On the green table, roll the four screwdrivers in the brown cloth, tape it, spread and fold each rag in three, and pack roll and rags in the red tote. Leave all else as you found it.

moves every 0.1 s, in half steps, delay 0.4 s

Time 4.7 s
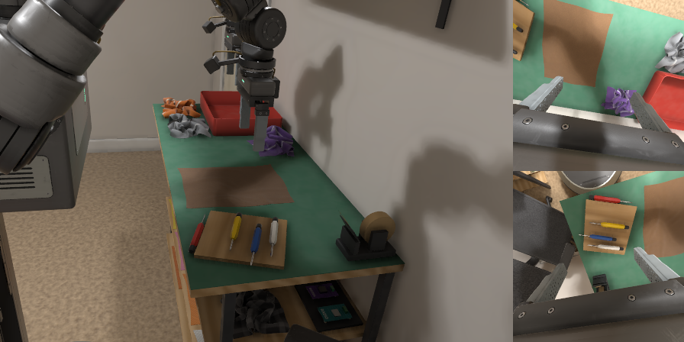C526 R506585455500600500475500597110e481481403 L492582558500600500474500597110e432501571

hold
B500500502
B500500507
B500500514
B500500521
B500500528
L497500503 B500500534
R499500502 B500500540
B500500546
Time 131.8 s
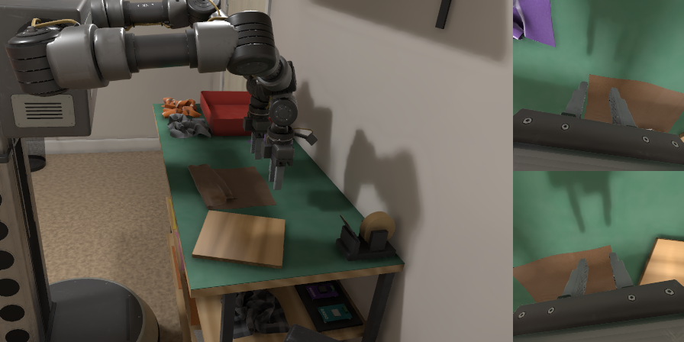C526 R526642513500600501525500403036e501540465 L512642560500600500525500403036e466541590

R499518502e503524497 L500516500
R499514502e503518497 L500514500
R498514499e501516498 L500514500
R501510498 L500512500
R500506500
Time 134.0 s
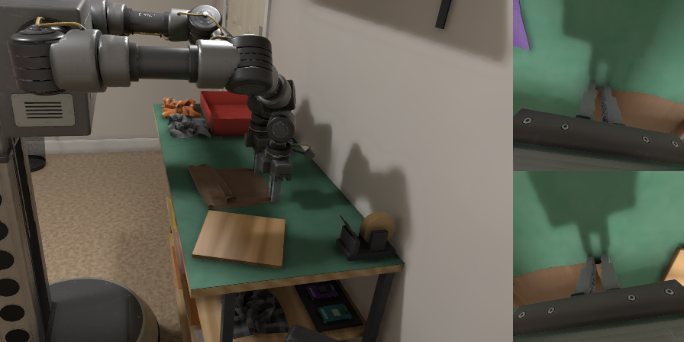C526 R526653515501600500525500403011e501551468 L514653557500600500525500403011e467552585

hold
L501504496
L501504496497500500495
hold
L500504497
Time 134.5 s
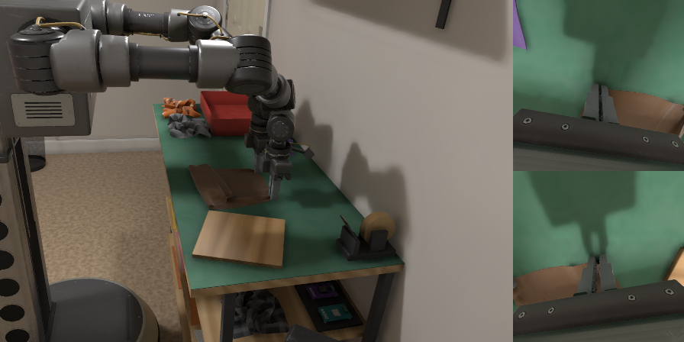C526 R526653516500600500525500403007e501551469 L514653556500600501525501403002e467553583

hold
hold
hold
Re499492504
R499504502e497478513
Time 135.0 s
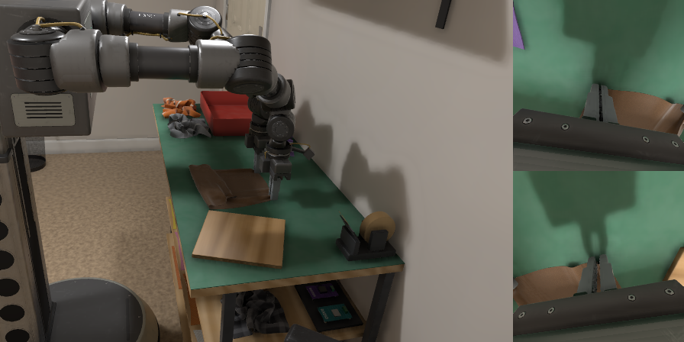C526 R526653516500600500525500403007e501551469 L514653555500600500525500403002e467553583

Re494470519
Re492470525
Re491470526
R499500502e490470528 L498502499
R496484499e492466512 L496486499
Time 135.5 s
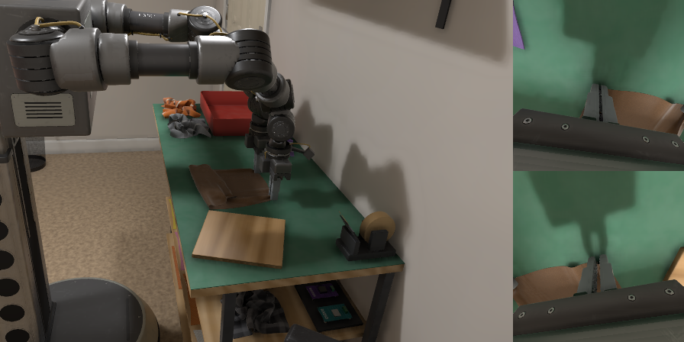C526 R526653516501600500525500403007e501549471 L514653555500600500525500403002e467553583

R493466496 L491468498500500500500
R487456494503500497500 L488454498501500496500
R484454494502500494500 L483454499502500494500
R483458496502500491500 L481456497502500491500
R481460494502500488500 L480460496503500490500
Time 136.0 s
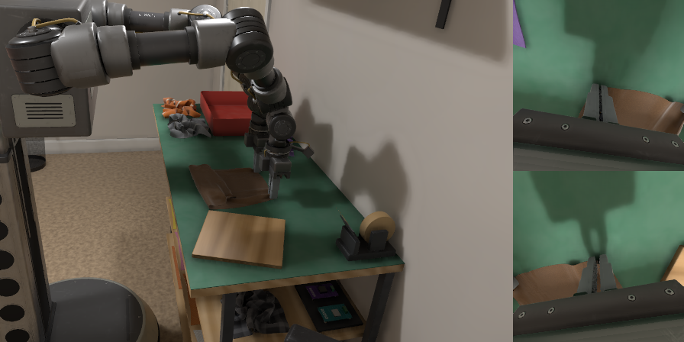C526 R525651517500600500525500403007e499540476 L514651555500600500525500403002e467552584

R478462495502500488500 L478462495503500490500
R475464495503500490500 L475464492503500490500
R472466492503500490500 L472466492503500490500
R471468491502500491500 L470468493502500491500
R468470491502500491500 L467470493502500491500
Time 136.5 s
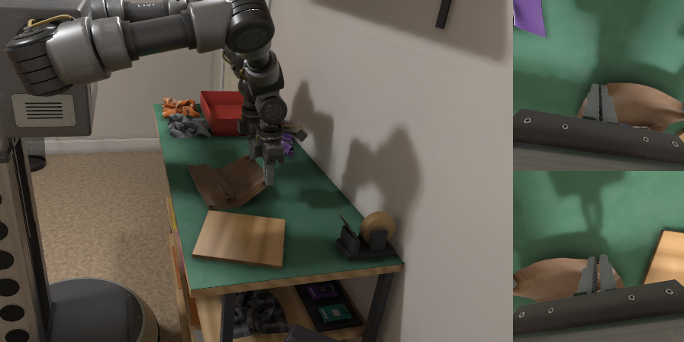C526 R521639515508600502525500403007e498529471 L509640554508600502525500403002e466542591

R465472492502500491500e487466494 L465472492502500491500
R464476490502500491500 L465474492502500491500
R462478492502500488500 L464478490503500490500
R461482491502500488500 L461482491502500488500
R461486491503500490500 L459486489502500488500
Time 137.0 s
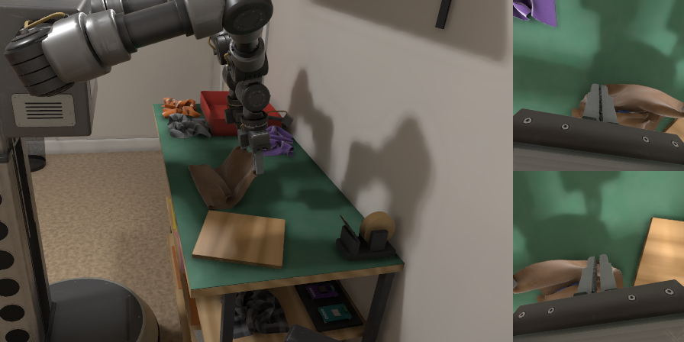C526 R514632513516599505525501403007e496520466 L503632553516599504525500403002e463534596

R461490491503500490500 L459490489503500490500
R459492489502500488500 L459492489503500490500e500480479
R459496489502500488500 L459494489503500490500
R458500491502500491500 L457500489503500490500
R459506489502500491500e488498539 L457508489502502491500
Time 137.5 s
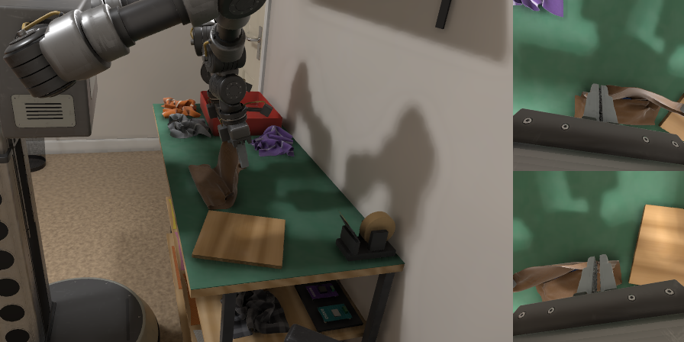C526 R504626511526596507525501403007e493513465 L493626550526596506525499403002e462528597

R459510489501500493500 L461512491502500494500
R459514489501500493500 L459516489502500494500
R461518491 L458516491502500494500
R464522490501500496500 L461520491501500496500
R464526490 L464524490
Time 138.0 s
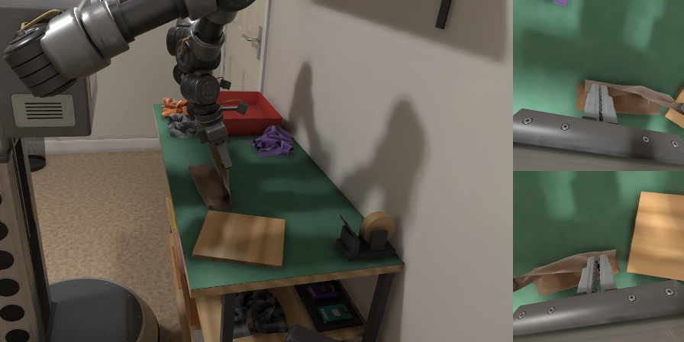C526 R492626507536593510525500403007e490510472 L481626547536593509525500403002e462525590

R465528492 L468530491
R465530492 L468532491
R468532491 L468534491
R470530493 L471530494
R480518496 L483518496
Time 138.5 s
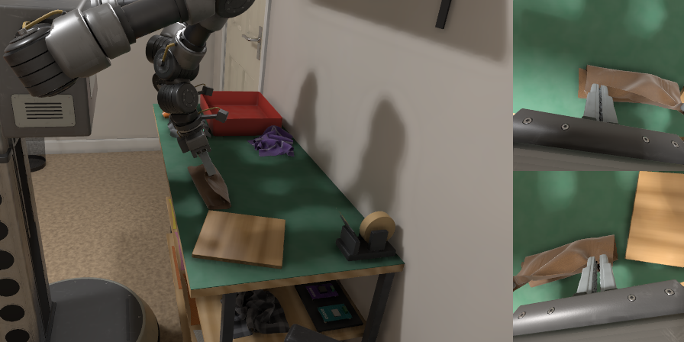C526 R482631505539591511525500403007e488515485 L470631544539592510525500403002e464529580

hold
hold
hold
R496510499500502503500 L494508498500500503500
R490518497498502506500e515524489 L488516498499500504500
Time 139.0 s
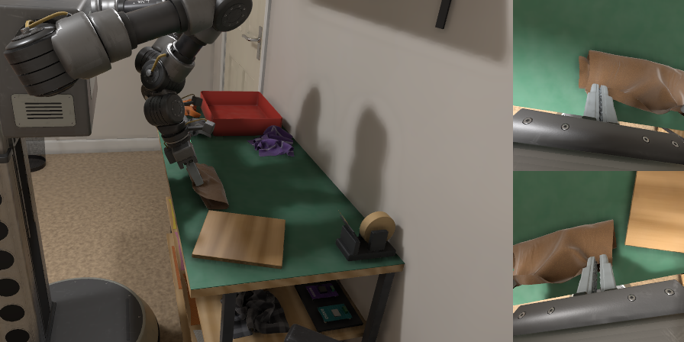C526 R475638503539591510526500403007e485524497 L464638543539592510525500403002e466536572

R488522495498500506500e524532481 L486522498498500506500
R491520495499500507500e523532475 L487522497498500509500
R491522495499500507500e519532477 L488520498
R490522497e517534486 L488520498499500504500
R491520498e512538495 L490520499
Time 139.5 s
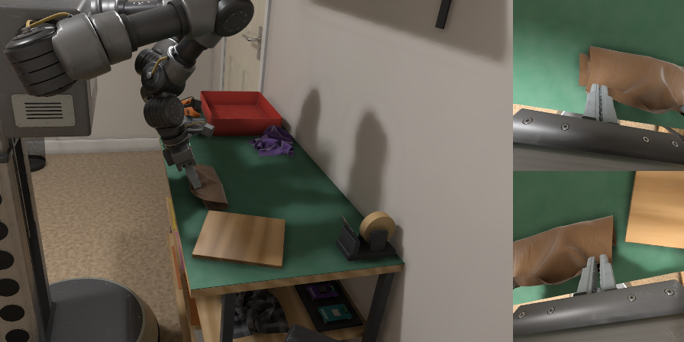C526 R474640503537593509525500403007e487526497 L462640543537592510525500403002e466537572

R493520499e510540498 L492522501
R494522498e508540496 L492524501
R495520496e508534494 L494520498
R497512497 L496512499
hold
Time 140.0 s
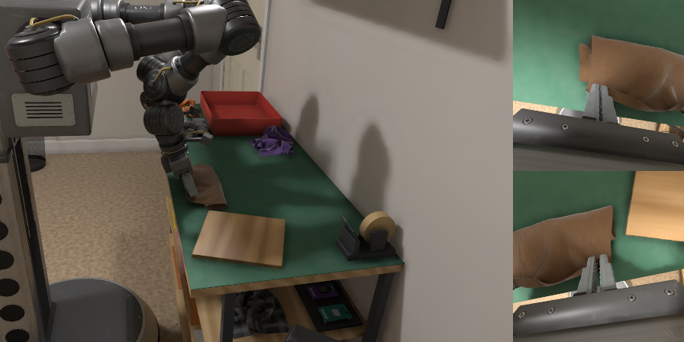C526 R472646502533594509525500403007e491535492 L460646542533594509525500403002e467543573

R499500502
hold
hold
hold
R500500500500500500515 L498500499500500500518
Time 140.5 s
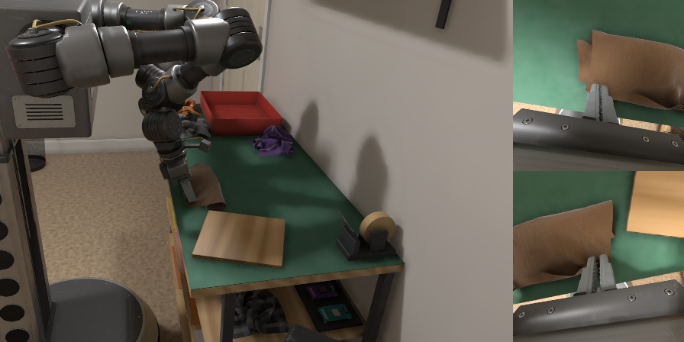C526 R471650501533594509525500403007e493542491 L459650542533594509525500403002e468547572

hold
hold
hold
hold
hold
R498494499 L500494500
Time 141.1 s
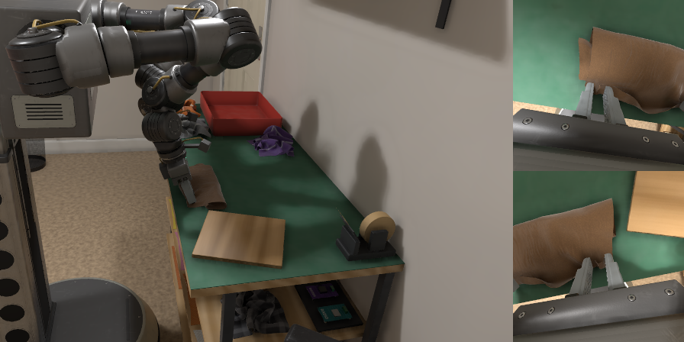C526 R471650502533594509525500403022e493542492 L458650542533594509525500403017e468547571

R496488499500500500503e500496500 L496488499
R493482499500500500504e499494502 L493482502500500500504
R493478499e498484499 L493478502
R499474502498500506500e503468481 L498474506499496504500
R503468505495500512500e518456445 L501468511492490512500
R508466515496500517503e521454429 L506466518489484517511
R510468522496500517500e516460435 L509470523487478515500
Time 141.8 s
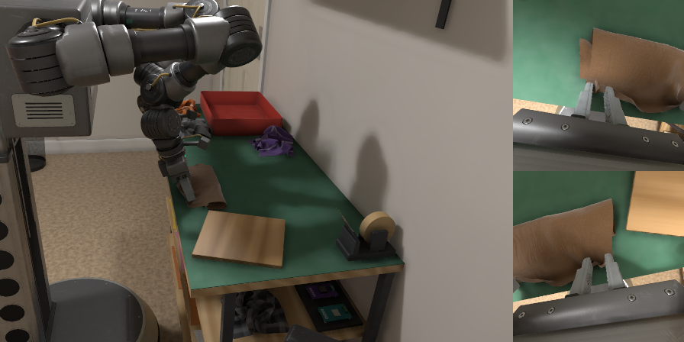C526 R470647501533594509525500403025e493541492 L458647542533594509525500403020e467545571

R514468530497500516505e507464451 L511472530485476511521
R514474536496500515500 L511478533485474508500
R516476540497498513505 L510482535485472508511
R515478541498500512500 L510484535485472508500e474488580
R516478540500500513505 L513482534485470508510
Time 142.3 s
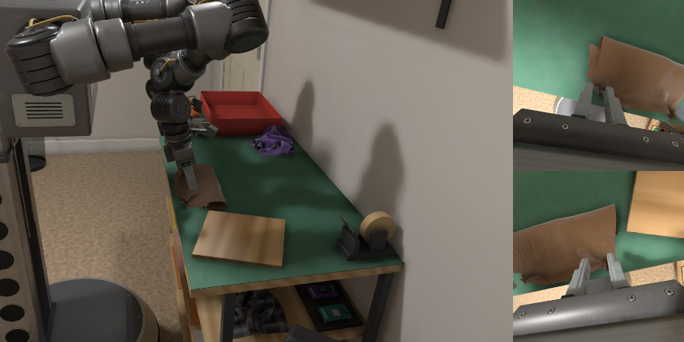C526 R471640503525597506525500403029e496531480 L458640545525597506533497406020e466537585

R516476540497500513500 L511482533485470508500
R513480532497500510500 L511482533484472507509
L513482534485472506500
L511486527489478507500
L505494512495490503500
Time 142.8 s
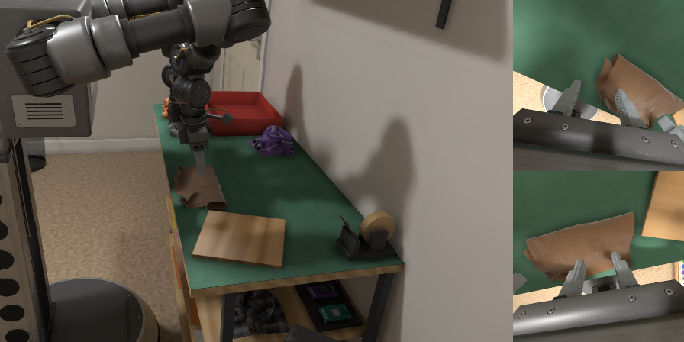C526 R475633514511599503525500403044e496525474 L461634555515599497559488420060e460534608

hold
L500500497
R500500500
R496510507500500503500 L503500505497492503504
R490526521499500504500 L509504511492478506500
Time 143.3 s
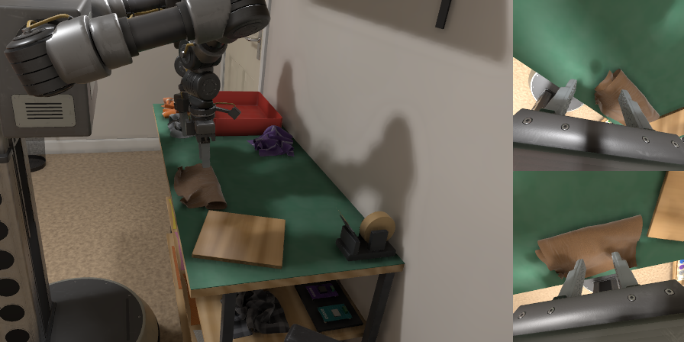C526 R477630518507600502525500403044e495524474 L464630562512599488574483435069e452533624

R488538529498500506497 L517506514488468508507
R487540534498500506500 L518506515487464510500
R488538529499500507496 L518506515487464510504
R490538521 L517504514487464510500e480512530
R492534512500500503500 L518504515488464511504
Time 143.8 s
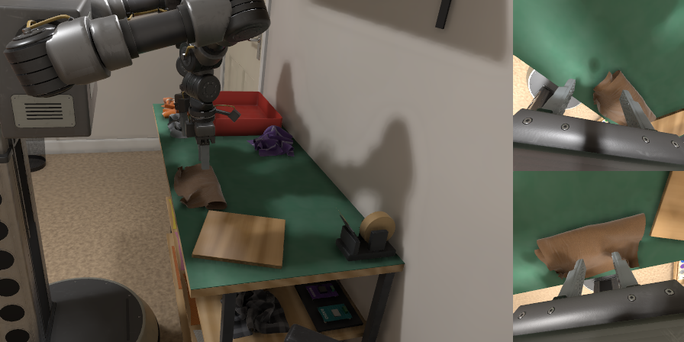C526 R476633520505600502525500403044e496527476 L465631562511599487579484441073e451535626

R495528506 L518504515488464511500
R499524502 L520506514487464510503
R502518501 L518506515487464510500
R500514500 L518504515487466510504
R500510500 L518504513487466510500
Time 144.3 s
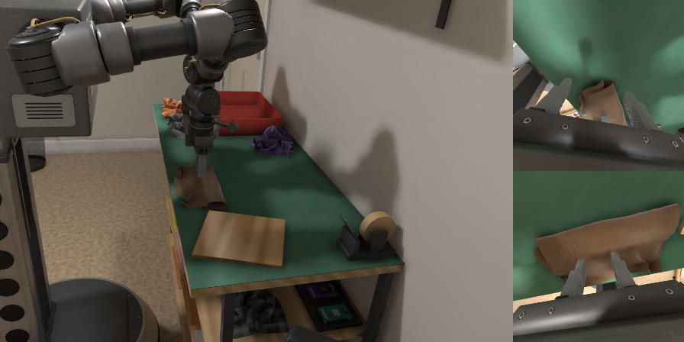C526 R473643527500600500525500403040e496537483 L470632567507597478595486472085e445539634

R500508500 L520504514488464508504
L518504515488464508500
L515504513489472507500
hold
hold
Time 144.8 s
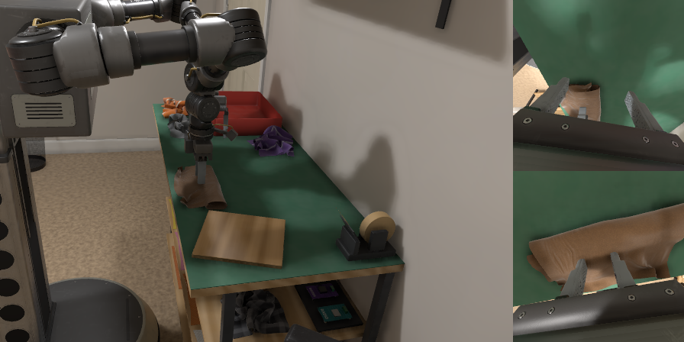C526 R473648527500600500525500403040e496541484 L475634571507595468600494506092e440544641

hold
hold
hold
R509500502
R517502504
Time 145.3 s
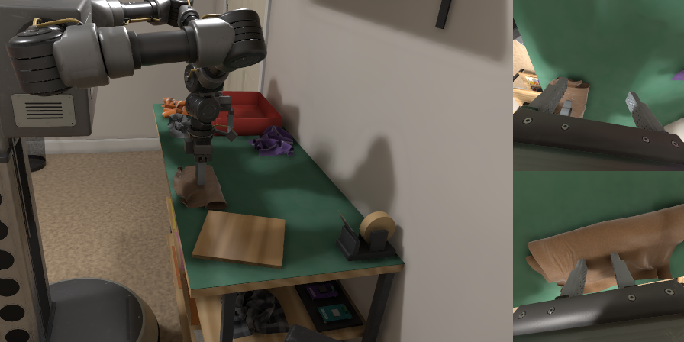C526 R473649527500600500525500403040e496541484 L478634573510593463597500525096e437547645

R522502505e499496502
R522502505
R522500505
R520500504
R523500507
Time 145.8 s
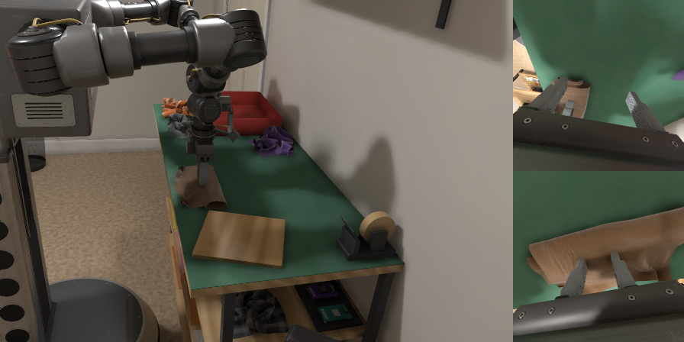C526 R475649527500600500525500403040e496541484 L478634573510593464597500525096e437547645

R522502505
R522500505
R522500505
R523502507
R522502505
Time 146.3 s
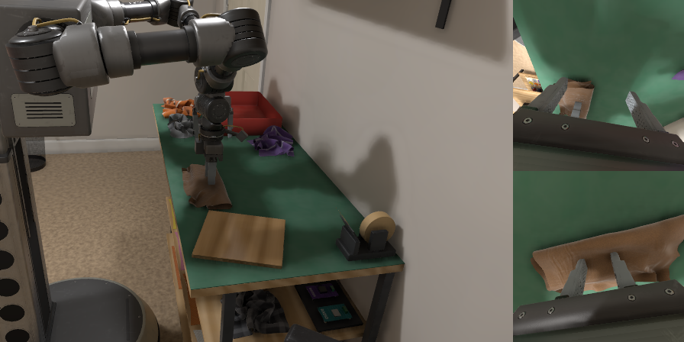C526 R481649529500600500525500403040e496541483 L478634573510593464597500525096e437547645

R522500505
R522500505
R522502505
R522500505
R522500505
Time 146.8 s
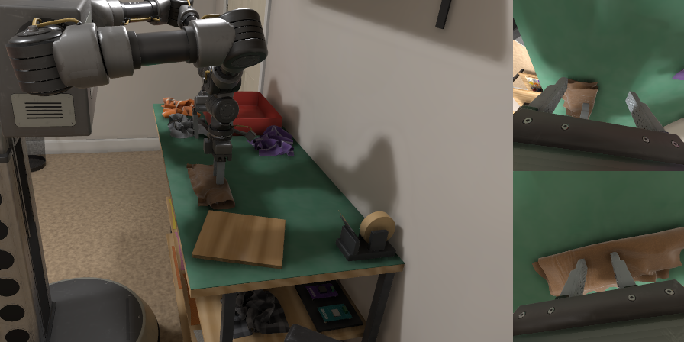C526 R486649530500600500525500403040e497541483 L478634573510593464597500525096e437547645

R520500504
R512500502
R504500501
hold
hold
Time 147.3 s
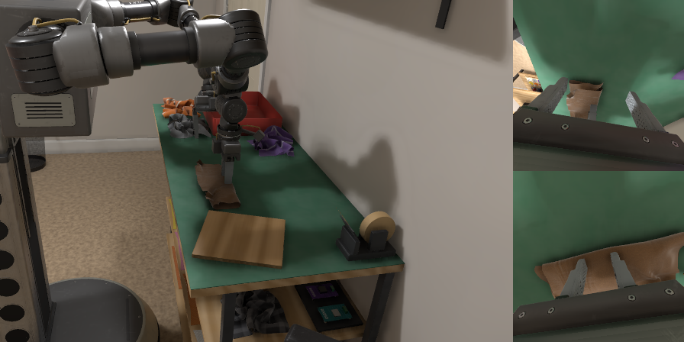C526 R492649532500600500525500403040e497541483 L478634573510593464597500525096e437547645

hold
hold
R494498498
R488496498
R487496497
R485498496
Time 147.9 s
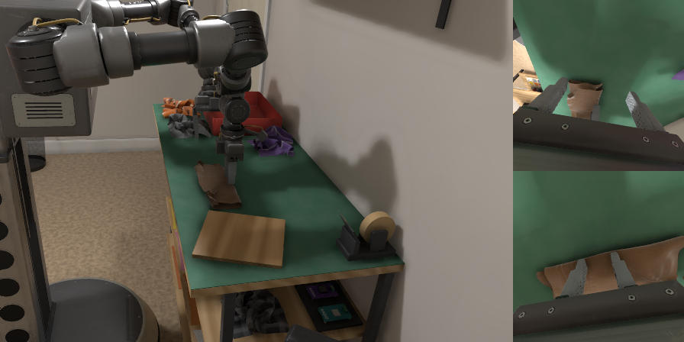C526 R494649532500600500525500403040e497542483 L478634573510593464597500525096e437547645

R485500496
R485500496
R485500496
R484498497
R484498497e497490503
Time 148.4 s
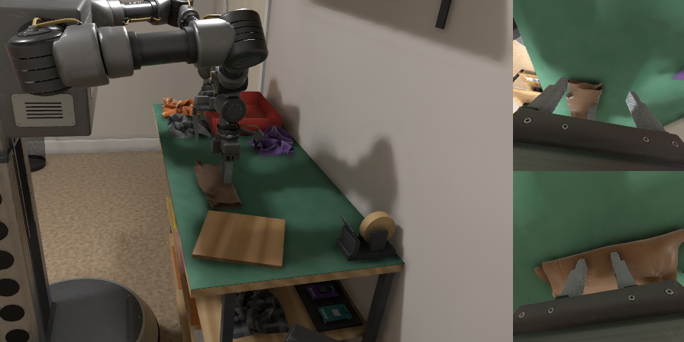C526 R491648532500600500525500403040e497541483 L478634573510593464597500525096e437547645

R485500496 Le501490498
R485500496
R485500496
hold
hold
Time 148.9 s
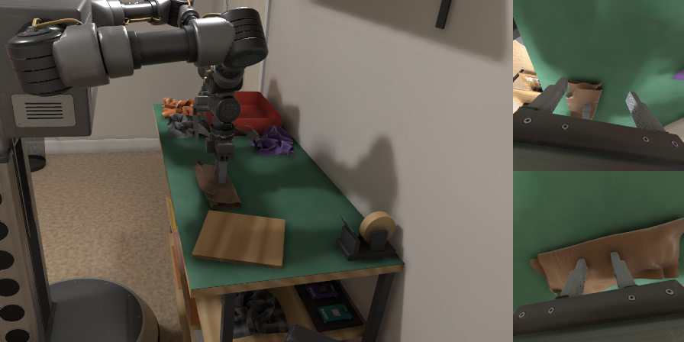C526 R487648531500600500525500403040e496540483 L478634573510593464597500525096e437547645

hold
hold
R504502501
R510504503
R515504504
R517502504
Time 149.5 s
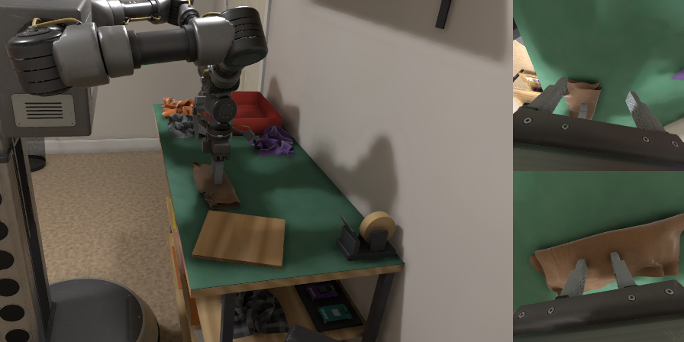C526 R485648530500600500525500403040e496540483 L478634573510593464597500525096e437546644

R519502503
R519502503
R517502504
R517502504
R517500504
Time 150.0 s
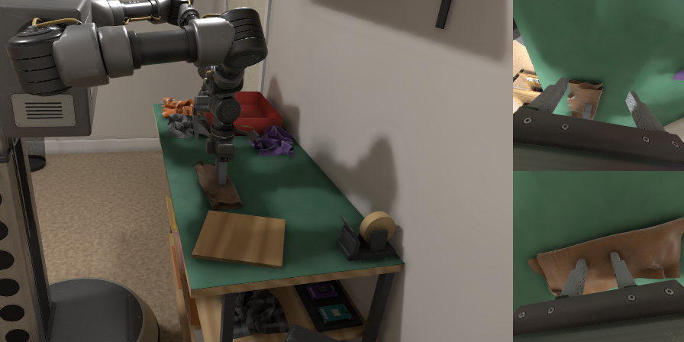C526 R488649531500600500525500403040e496541483 L478634573510593464597500525096e437546644

R517500504
R517502504
R517502504
hold
hold
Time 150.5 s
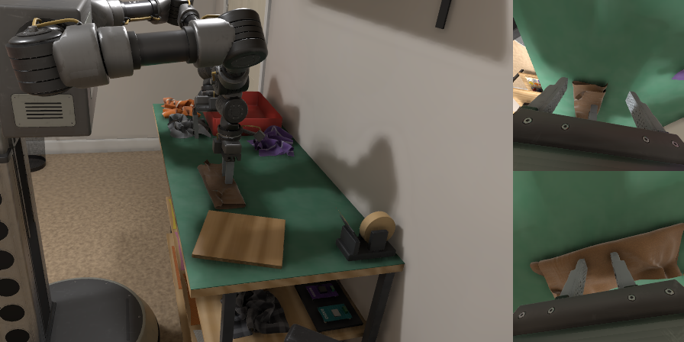C526 R492649532500600500525500403040e496541483 L478634573510593464597500525096e437546644

hold
R500498500
R500488500
R497476500
R487472497
R474476494
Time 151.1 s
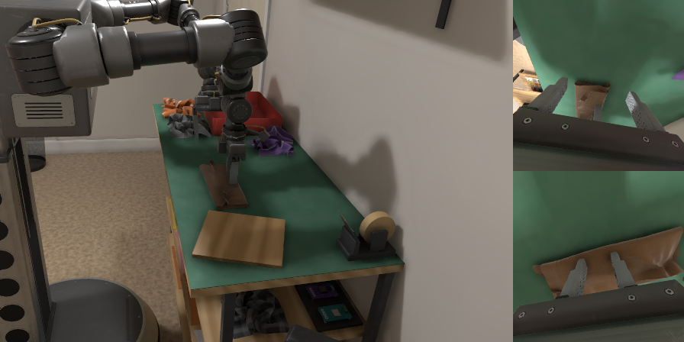C526 R495649533500600500525500403040e496541483 L478634573510593464597500525096e437546644

R464482490
R458488488
R453494487
R452500488
R452504488e496494507
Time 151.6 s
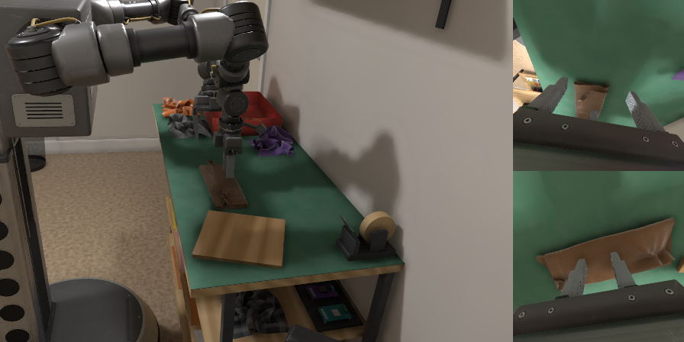C526 R492643532500600500525500403040e496538482 L478634573510593464597500525096e437546644

R454506490e495500512
R470504493
hold
hold
hold
